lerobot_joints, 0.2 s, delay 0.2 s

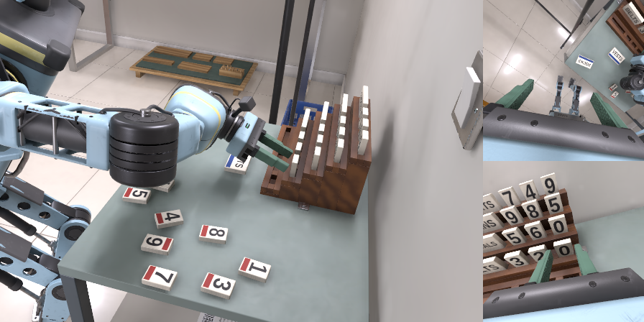R joints 131 39 -111 112 24 -90 -70, 644 -257 82, 83 -41 -39, -45 -89 -2, 43. L joints 167 24 -93 72 -53 116 -125, 475 154 384, 0 0 -100, 0 -100 0, 110. Torso joints 330. Base. Camera 356 -959 594, 22 79 -58, 97 -21 8
{"right_j1.pos": 130.5, "right_j2.pos": 39.4, "right_j3.pos": -110.6, "right_j4.pos": 112.1, "right_j5.pos": 24.3, "right_j6.pos": -90.5, "right_j7.pos": -70.5, "right_grip.pos": 39, "left_j1.pos": 167.2, "left_j2.pos": 24.4, "left_j3.pos": -93.4, "left_j4.pos": 72.5, "left_j5.pos": -53.4, "left_j6.pos": 115.6, "left_j7.pos": -124.5, "left_grip.pos": 100, "t1.pos": 329.6, "forward.pos": 0.0, "left.pos": 0.0, "turn_left.pos": 0.0}

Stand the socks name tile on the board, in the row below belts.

{"right_j1.pos": 125.8, "right_j2.pos": 36.5, "right_j3.pos": -96.1, "right_j4.pos": 117.0, "right_j5.pos": 34.5, "right_j6.pos": -100.0, "right_j7.pos": -43.6, "right_grip.pos": 39, "left_j1.pos": 167.3, "left_j2.pos": 24.5, "left_j3.pos": -94.0, "left_j4.pos": 72.8, "left_j5.pos": -53.1, "left_j6.pos": 115.1, "left_j7.pos": -124.7, "left_grip.pos": 100, "t1.pos": 331.3, "forward.pos": 0.0, "left.pos": -0.2, "turn_left.pos": 0.0}
